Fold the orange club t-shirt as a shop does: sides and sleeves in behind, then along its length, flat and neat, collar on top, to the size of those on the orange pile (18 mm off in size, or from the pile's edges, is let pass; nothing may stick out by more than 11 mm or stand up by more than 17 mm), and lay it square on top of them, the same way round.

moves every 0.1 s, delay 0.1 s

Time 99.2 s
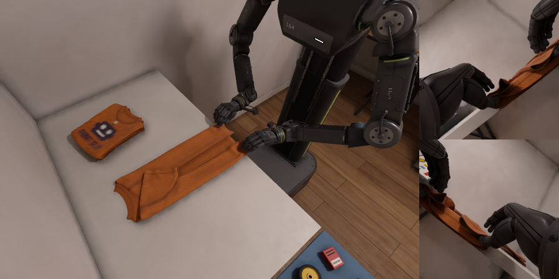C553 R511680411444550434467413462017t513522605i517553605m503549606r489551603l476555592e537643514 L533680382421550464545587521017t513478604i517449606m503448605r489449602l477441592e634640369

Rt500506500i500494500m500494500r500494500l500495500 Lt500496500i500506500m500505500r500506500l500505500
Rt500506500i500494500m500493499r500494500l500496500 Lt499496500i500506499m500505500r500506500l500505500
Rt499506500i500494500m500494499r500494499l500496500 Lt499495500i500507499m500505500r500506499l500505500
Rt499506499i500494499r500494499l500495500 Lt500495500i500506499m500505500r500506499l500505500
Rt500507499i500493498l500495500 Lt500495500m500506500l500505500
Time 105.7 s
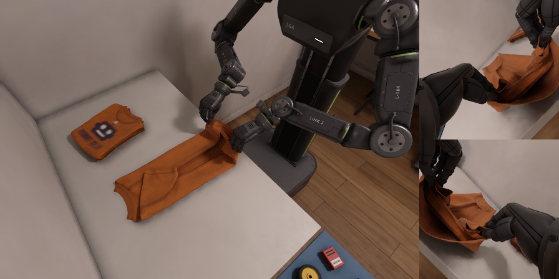C553 R498664401477594474438465429000t513535605i518543606m502538606r489538602l476540592e516636504 L520664372468594486585535539000t512471606i518461605m504461606r489462602l477461592e621629351

R491487493510500491500 L491487494505500488500
R491487493511499491500 L491488494505500488500
R490488492511499491500 L490488493505500488500
R490488492510500491500 L489488493506500488500
R490490492509500492500e483488477 L489490492506500488500
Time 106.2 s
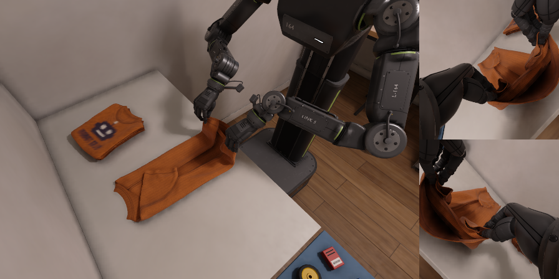C553 R495659398489599488435484425000t513535605i518543606m502538606r489538602l476540592e509633496 L516659369485599493590517541000t512471606i518461605m504461606r489462602l477461592e612625348

R491491493508500493500e482486479 L490491493505500490500e478487494
R493493494507500495500e483485483 L492493495504501492500e481487493
R495494495505500496500e486487487 L495494496503501494500e486487493
R497496498 Le491491495
R499497499 L499497499
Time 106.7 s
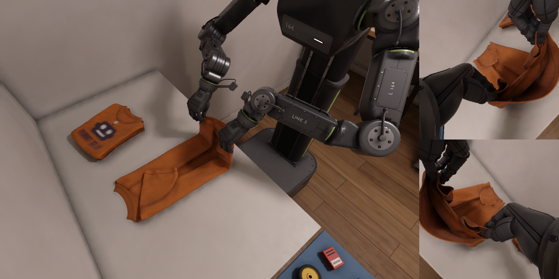C553 R491656395499600499434498424000t513535605i518543606m502538606r489538602l476540592e503628488 L513656367499600499591502541000t512471606i518461605m504461606r489462602l477461592e604620345

R500498500501500499500
hold
hold
hold
hold
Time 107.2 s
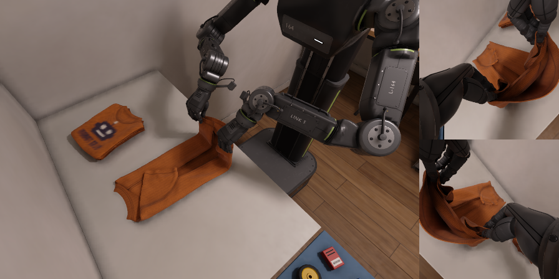C553 R491656395500600500435500424000t513535605i518543606m502538606r489538602l476540592e502627487 L512656366500600500591500541000t512471606i518461605m504461606r489462602l477461592e603619344

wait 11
B501500500
B506500500
B514500500
B524500500
B534500500
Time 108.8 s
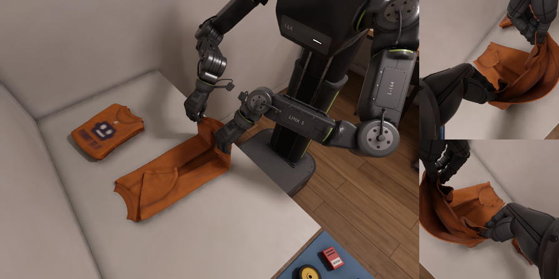C553 R488655393500600500435500424000t513535605i518543606m502538606r489538602l476540592e499627485 L510655364500600500591500541000t512471606i518461605m504461606r489462602l477461592e601619343

B542500500
B547500500
B551500500
B553499500
B554499500
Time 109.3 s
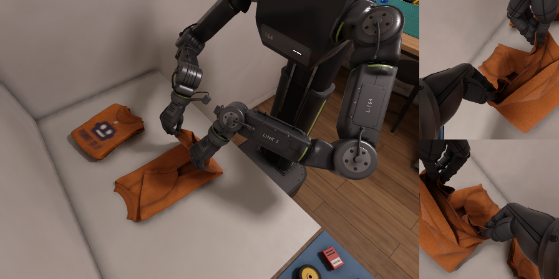C553 R468656378500600500435500424000t513535605i518543606m502538606r489538602l476540592e481627472 L490656349500600500591500541000t512471606i518461605m504461606r489462602l477461592e583619329

B552500500
B549500500
B544500500
B537500500
B529500500
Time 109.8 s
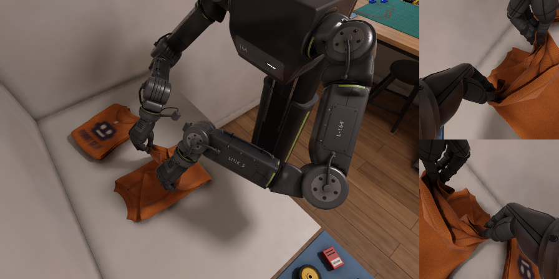C553 R447656362501600500435501424000t513535605i518543606m502538606r489538602l476540592e460627456 L468656333500600500591500541000t512471606i518461605m504461606r489462602l477461592e561619313

B519500500
B509500500
hold
hold
hold
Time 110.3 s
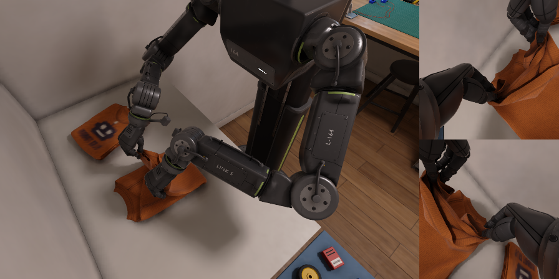C553 R442655358500600500435500424000t513535605i518543606m502538606r489538602l476540592e452627450 L463656329500600500591500541000t512471606i518461605m504461606r489462602l477461592e554619307

hold
hold
hold
hold
hold
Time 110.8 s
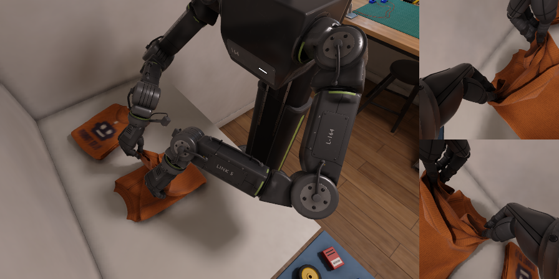C553 R442656358501600500435501424000t513535605i518543606m502538606r489538602l476540592e453627450 L463656329500600500591500541000t512471606i518461605m504461606r489462602l477461592e554619307

hold
R500500501 L501500499
R498500502501500499500e494494501 L501500498500500499500e498493496
R496500504502500498500e491490501 L502500496501500498500e498490493
R494499505503500498500e489487501 L503499494502500497500e497487492
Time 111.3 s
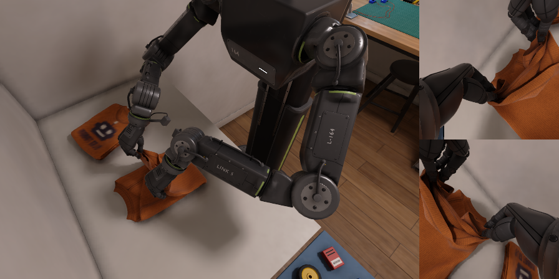C553 R441656358501600501434501424000t513535605i518543606m502538606r489538602l476540592e452626450 L463656329500600500591499541000t512471606i518461605m504461606r489462602l477461592e554618307

R493500505503500497500e489487501 L502500491502500496500e497487492
R491500505504500497500e489487500 L502501490502500495500e496486492
R490502505504499496500e489487499 L501501489502500494500e494486493
R489502504505499496500e490487497 L501502489503500494500e493487493
R489503503505500496500e490487495 L499503490503500493500e491487495
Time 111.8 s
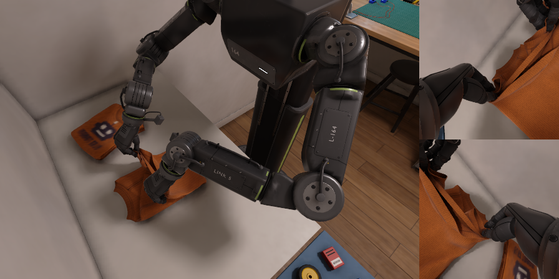C553 R438656360505600506435508424000t513535605i518543606m502538606r489538602l476540592e448621451 L464656325507600503591493541000t512471606i518461605m504461606r489462602l477461592e553613304

R489504502506500495500e491487493 L498503491503500493500e489487496
R490504501507500495500e491487491 L497504491503500492500e487488497
R491505500507500494500e492487489 L497505491503500492500e486488498
R491506500507500494500e493488487 L496506492504500492500e485489499
R491507499507500494500e494489487 L496507492504500492500e484490501
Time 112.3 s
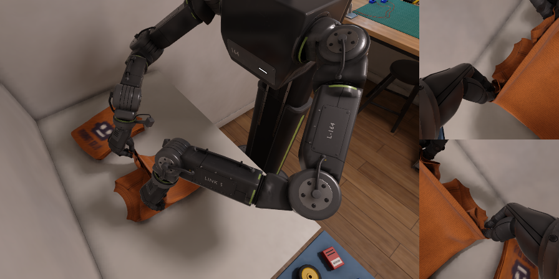C553 R434658361513598514436519425000t514535605i518543606m502538606r489538602l476540592e444616448 L463658322517598508590481540000t512471606i518461605m504460606r489462602l477461592e549608302

R491508499507500495500e495489486 L495508492504500492500e484491502
R491508498507500495500e495490485 L496508492503500492500e484491502
R492507498506500496500e496490485 L496508494503500493500t504471487e484491502
R494507498505500496500e496491487 L496507495502500494500e485492502
R495505498504500497500e497491489 L497505496502500495500e488492502
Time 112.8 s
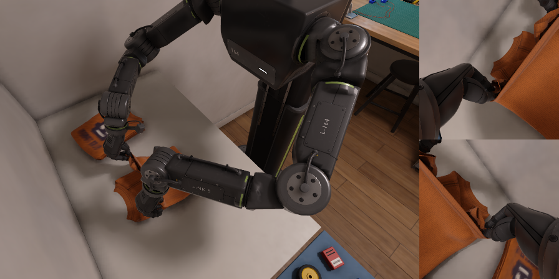C553 R431662360520595523438530428000t514535605i518543606m502538606r489538602l476540592e442612443 L461662319528595513587470539000t512470606i518461605m504461606r489462602l477461592e543604303

R497504499e497492491 L498504497e490493502
R498502500
hold
hold
hold
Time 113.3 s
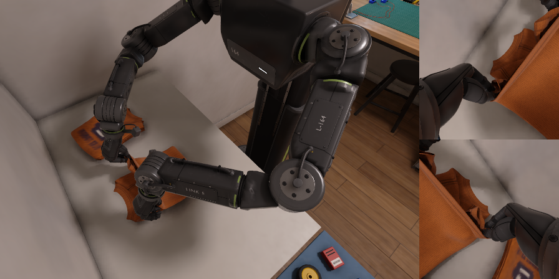C553 R430663359522594526438534429000t514535605i518543606m502538606r489538602l476540592e441609440 L460663318531594515586466539000t512470606i518461605m504461606r489462602l477461592e540602303

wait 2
R500500501501499499500 L501500499500500499500
R499501500e498495495 L500501499
R498502499502500499500e497493492 L498503498500501498500
R496504498502500499500e497492490 L497504498501501497500
R496505497503500498500e498492488 L496506498501500496500
R495506496503500498500e499492486 L495506498501500496500
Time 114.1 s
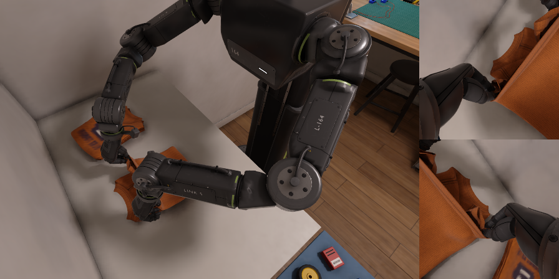C553 R429664359524593527439536429000t514535605i518543606m502538606r489538602l476540592e440608439 L459664318533593515585464538000t512470606i518461605m504461606r489462602l477461592e538602304

R496506496504500497500e501493486 L494507498501500496500
R495506496504500497500e501493484 L494507498502500496500
R495506496504500497500e502494483 L494507497502500496500
R495506495504499497500e503495482 L493507497502501495500
R495507495504499497500e503494481 L493507498501501495500
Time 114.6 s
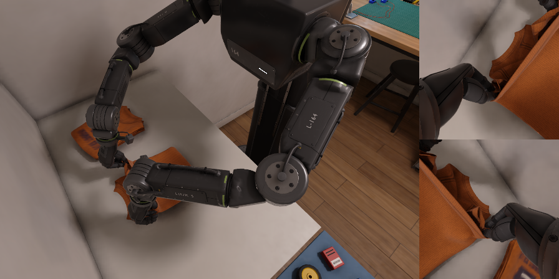C553 R427667357528591532441542431000t514535605i518543606m502538606r489538602l476540592e440605433 L457667317538591518583458537000t512470606i518461605m504461606r489462602l477461592e533603307

R495507495504500497500e504494479 L493506498501500495500
R495507495504500497500 L493506499502500495500
R496506495504500497500 L493506499502500495500
R496506495504500497500 L493506500502500496500
R497506494 L493506501501500497500
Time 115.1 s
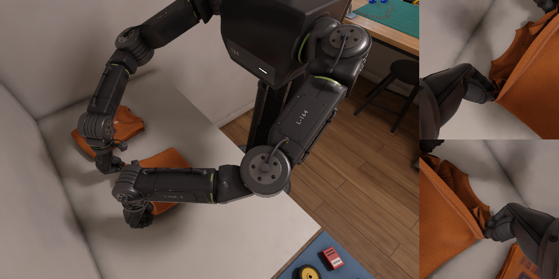C553 R425669355532587537443549434000t514535605i518544606m502538606r489538602l476540592e441603426 L454669316545587520580451536000t512470606i518461605m504461606r489462602l477460592e527603312

R498506493503500498500 L493506501501500497500
R499505493503500498500 L493506501501500497500
R499505492503499498500 L492505502501500497500
R500505492503499498500 L492505502501500497500
R501504492502500498500 L492504503501501497500
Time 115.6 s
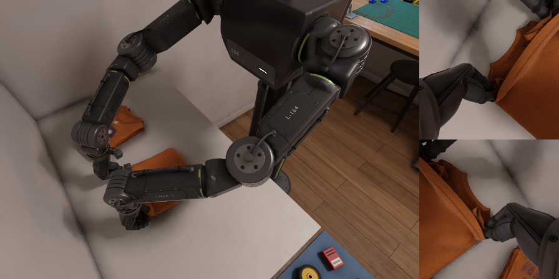C553 R424672352535584541445554436000t514535605i518544606m502538606r489538602l476540592e445603418 L450672316549584522577446535000t512470606i518461605m504461606r489462602l477461592e520603318

R502503492502500499500 L493504504
R502503493 L494503505500500498500
R503502494 L495502505500500499500
R504501495500500500500 L496500504
R503500497 L498500504
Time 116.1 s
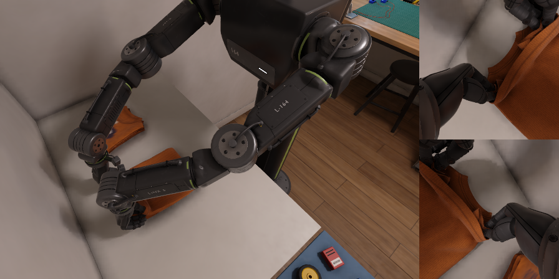C553 R424674348537582543446557438000t513535605i518544606m502538606r489538602l476540592e450603410 L447674317552582523575443534000t512470606i518461605m504461606r489462602l477460592e513602326

R503499498 L499499503
hold
hold
hold
hold
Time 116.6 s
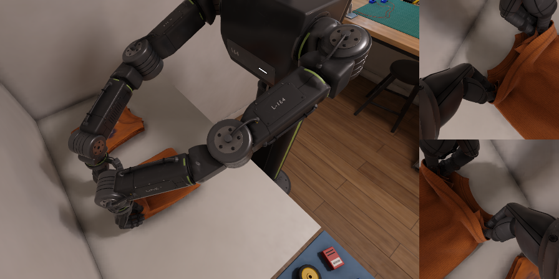C553 R424674347537582543447557437000t513535605i518544606m502538606r489538602l476540592e451603409 L446674318552582523576443533000t512470606i518461605m504461606r489462602l477461592e512602328

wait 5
R501499501
R500499501499500500500 L502499501500500501500
R499499500497500499500 L501499500501500502500
R498499500496500498500 L500499498503500503500
R498500500495500498500 L499499498504500504500
R497500500495500498500 L499499498504500505500
R497500500495500498500 L500500498504499505500
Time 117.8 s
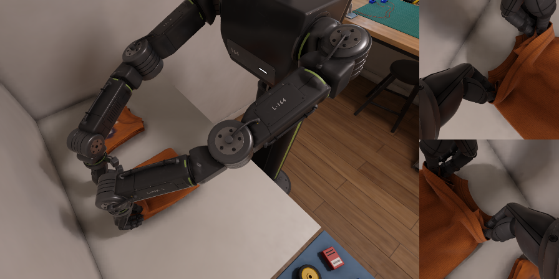C553 R423674347539583540448555435000t513535605i518544606m502538606r489538602l476540592e450603409 L445674317549583526577445532000t512470606i518461605m504461606r489462602l477461592e512602328

R497499499494500497500 L500500497504499505500
L500499498
R500499500496501498500 L500499499502500503500
R500499501
hold
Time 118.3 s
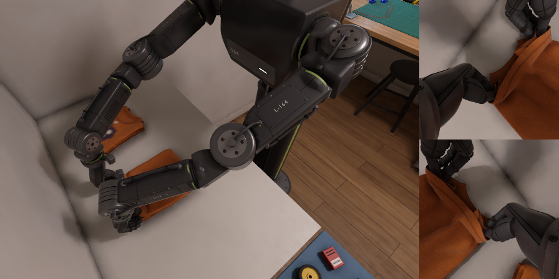C553 R422674346542584534449553432000t513535605i518543606m502538606r489538602l476540592e450604410 L444675316544584530580447530000t512470606i518461605m504461606r489462602l477460592e513603327

hold
hold
hold
R502499502
R503499502 L504498501
hold
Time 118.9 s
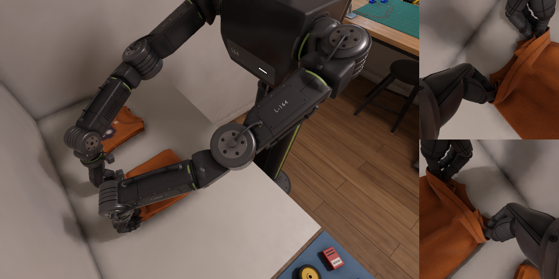C553 R422675346542585533449552431000t513535605i518543606m502538606r489538602l476540592e450604411 L443675316544585530580448529000t512470606i518461605m504461606r489462602l477460592e513603327

L504498501
R502498502 L503498502501500500500
hold
hold
hold
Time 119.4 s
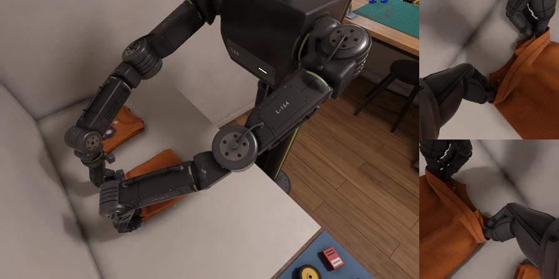C553 R422674346542585533449552431000t513535605i518543606m502538606r489538602l476540592e449604412 L444674316544584531580448529000t512470606i518461605m504461606r489462602l477461592e514603326

Rt502524488m502494496 L503499501i498513493
Rt501517491i498489495m501498497r500503501l500503501 Lt503478491i499508496m500503497r500497501l499497500
Rt500503497i499500499m501507500r500506500l500506500 Lt502492496i500494501m499493500r500494500l500493501
Rt500492500i500509501m501511501r500513500l501511500 L502499501t501503499i500488501m499488500r500487500l499488501
Rt500489501i501509499m501514501r500510500l500510500 Lt501506499i500486501m499488499r500491500l500488500
Rt499488502i501508499m501513500r500507500 Lt501509500i499490499m500491499r500493500
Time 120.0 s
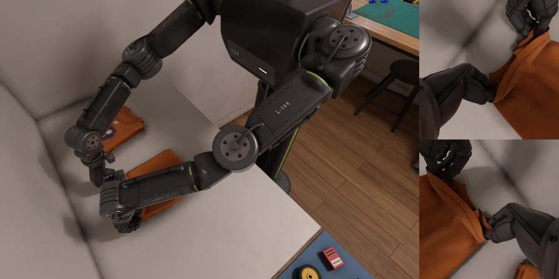C553 R422674346542585533449552431000t514535603i517547606m503543605r489544602l477545592e449604412 L444674316544584531580448529000t512467604i518455606m503454606r489456602l477454593e514603326

Rt499494501i500503499m500506500r500505500l500506500 Lt500504501i499496500m500496500r500495500l501495499
Rt499499500m500501500 Li499500500l500498500
Ri500499500 Lt500499500i500499500r500499500
Rt500501500 Lt500493498i500503499m500503499r500505500l500505500
Li500503499
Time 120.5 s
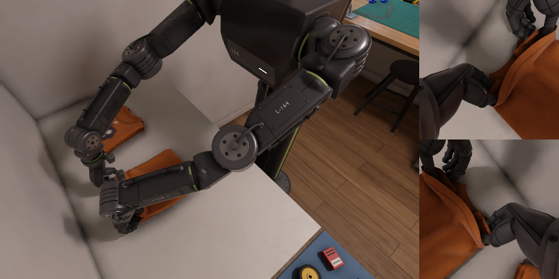C553 R422674346542585533449552431016t512525605i518554605m503554606r489554602l477555592e449604412 L444675316544584531580448529016t513475605i517446605m503446606r489447602l477445592e514603326

hold
Lt500499500l500502500
hold
Lt500502501i500499501m500499501
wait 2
Lm500501500r500501500l500501500
hold
R501499501 L502498501
R500498500499500501500 L500497500499500501500
R498496498 L499496499499500502500
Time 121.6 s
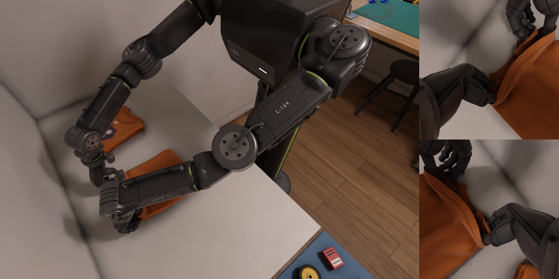C553 R422674346542585533449552431015t512526605i518553605m503553606r489554602l477555592e449604412 L444675316544584531580448529010t513471604i517448606m503449605r489453602l477452592e514603326

R496494497497500502500 L497494497498499504500
R495492496496500503500 L496492496498499505500
R494490496495500505500 L495490495497499506500
R494488496495501505500 L494488494497499507500
R494487497494501506500 L495487495496499508500
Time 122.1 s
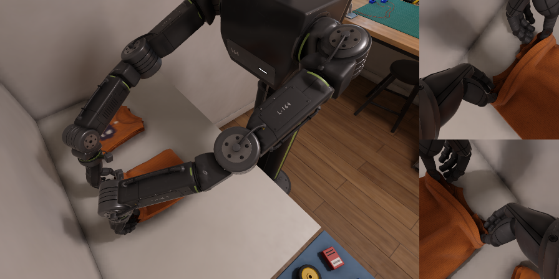C553 R420673344539587530447548430015t512526605i518553605m503553606r489554602l477555592e449603412 L442673315539587529582452531010t513471604i517448606m503449605r489453602l477452592e515603324

R495486498493501507500 L496486496495499508500t500504501i500499500m500498500r500493500l500494500
R496485498493501508500 L498485497495499508500
R498484499493501508500 L499484498495499509500l500494500
R499484500493502507500e488495519 L500484499495499509500e516496483
R500484501492501507500 L501484501495499509500e516496483
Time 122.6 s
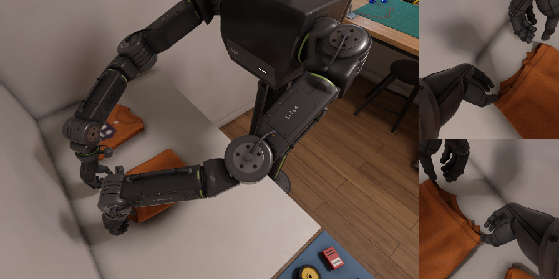C553 R417668342531593521442536427015t512526605i518553605m503553606r489554602l477555592e444603419 L439667313529593524587464534014t513474605i517447606m503447605r489447602l477446592e521603317

R502486502492501507500 L502486501495499509500e516496484
R503487503492501507500 L503487503495499509500
R504488504492501507500 L505488503495499509500
R505489504493501507500 L506489504495499509500
R506490504493501507500 L506490504495499509500
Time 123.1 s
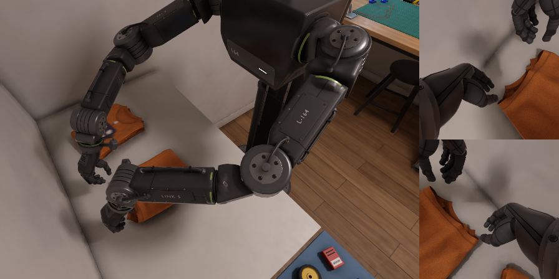C553 R417662342521597511438522425015t512526605i518553605m503553606r489554602l477555592e440601428 L439662313517597517590478538015t513474605i517447606m503447605r489446602l477445592e528601310

R506492504494501506500 L506492504496499508500
R505493503495500505500 L505493504497500506500
R503495503497500503500 L504495502498500504500
L502497502
hold
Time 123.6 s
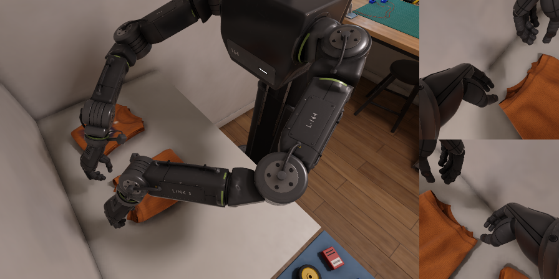C553 R418659343513599503436511424015t512526605i518553605m503553606r489554602l477555592e438602434 L441659314507599512591489540015t513474605i517447606m503447605r489446602l477445592e533602306

hold
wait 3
L500500500
hold
hold
hold
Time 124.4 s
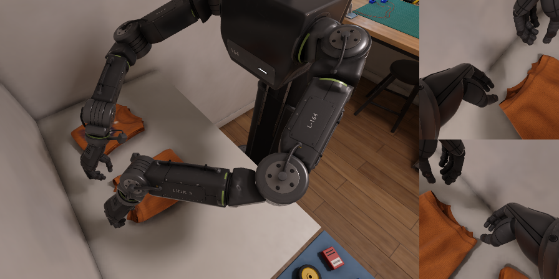C553 R418659344513599503436510424015t512526605i518553605m503553606r489554602l477555592e438602435 L440659314506599511591490540015t513474605i517447606m503447605r489446602l477445592e534602306

Rt500498500i500501500m500501500r500501500l500501500 Lt500501500i500499500m500499500r500499500l500499500
R501501501500501501500t500493500i500507500m500507500r500507500l500507500 L502500501t500507500i500494500m500493500r500493500l500493500
R502502501t500487500i500512500m500512500r501510500l500511500 L502502502499499500500t500512500i500488500m500488500r500488500l500489500
R504504502500501502500i500511500r500510500l500511500 L503504503498498501500t500511500m500489500l500489500
R505505502499501502500r500507500 L504505504498498501500
R505505503499502503500 L504505504498498501500
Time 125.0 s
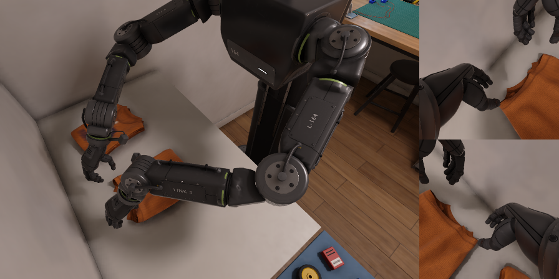C553 R419660344512599503435509424038t512514605i518565605m503564606r490564602l477567592e438602435 L441660314505599510591491541037t513485605i517436606m503436605r489435602l476433592e534602306

R505506503 L504505504498498501500
R505506503500502503500 L504506504497498501500
R505506503500502503500 L504506504497498501500
R504506503500502503500 L504506504497498501500
R504506503500502503500 L504506503497498501500
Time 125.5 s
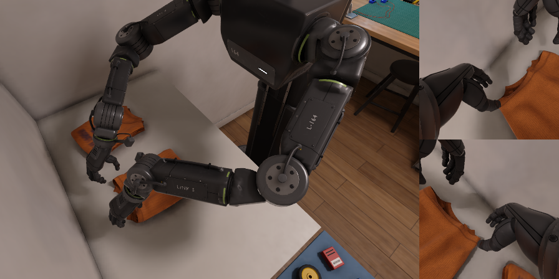C553 R420663345508600502433506426041t512513605i518566605m503565606r489567602l477568592e439604436 L442663315504600507590494544040t512487605i517434606m503434605r489434602l476432592e535604307

R504506503499502503500 L504506503497498501500
R504507503499502503500 L503507503498498502500
R504507503499503503500 L503507504498498502500
R504506502 L503507504498498502500
R503506502500502503500 L503506503497498501500
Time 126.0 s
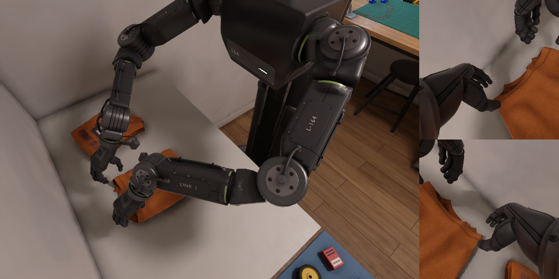C553 R421665345504600501430503428041t512513605i518566605m503565606r489567602l477568592e440606437 L443666316502600504589497546040t512487605i517434606m503434605r489434602l476432592e536606307

R503506501 L502506502497498501500
R503507501500502503500 L502506502
R503507501 L502507502498499501500
R502507501 L502507502
R502507501 L502507501
